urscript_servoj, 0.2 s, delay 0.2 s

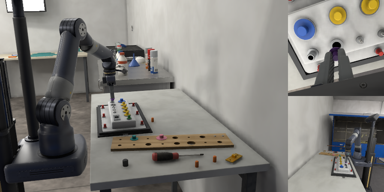R joints -59 35 77 -2 67 60, 323 413 105, 4 -1 -100, -2 -100 1, 10. Torso joints 461. Base. Camera 237 -1196 531, 16 95 -26, 99 -17 -3
servoj([-1.0210, 0.6074, 1.3437, -0.0431, 1.1737, 1.0524])
rq_move(231)
set_torso([0.461])
set_base([0.000, 0.000, 0.0000])

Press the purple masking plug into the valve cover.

servoj([-1.0164, 0.6095, 1.3436, -0.0422, 1.1707, 1.0475])
rq_move(255)
set_base([0.000, 0.000, -0.0002])
